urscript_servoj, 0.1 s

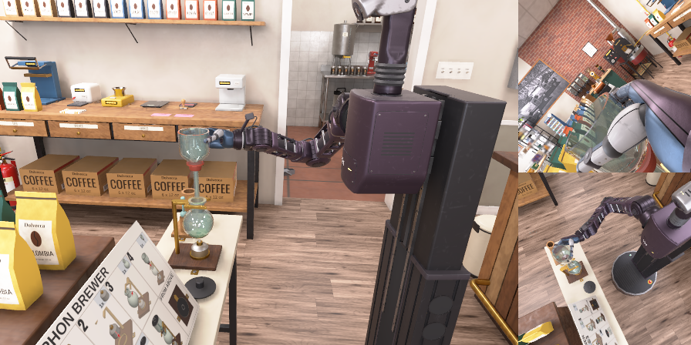R joints 4 49 -8 131 -4 -37 144, 514 -210 420, 72 70 5, 70 -72 0, 81, tips 12 -10 103, 18 87 105, 3 86 105, -11 86 102, -24 88 85. Torso joints 744. Base. Camera 371 795 706, -4 -93 -37, -100 4 2
servoj([0.0721, 0.8632, -0.1468, 2.2836, -0.0634, -0.6410, 2.5151])
rq_move(0)
set_thumb([0.012, -0.010, 0.103])
set_index([0.018, 0.087, 0.105])
set_middle([0.003, 0.086, 0.105])
set_ring([-0.011, 0.086, 0.102])
set_little([-0.024, 0.088, 0.085])
set_torso([0.744])
set_base([0.000, 0.000, 0.0000])

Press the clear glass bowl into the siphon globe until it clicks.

servoj([0.0590, 0.8515, -0.1419, 2.2770, -0.0772, -0.6247, 2.5133])
rq_move(37)
set_thumb([0.013, 0.045, 0.100])
set_index([0.017, 0.059, 0.108])
set_middle([0.004, 0.065, 0.104])
set_ring([-0.010, 0.075, 0.104])
set_base([0.000, 0.000, -0.0001])
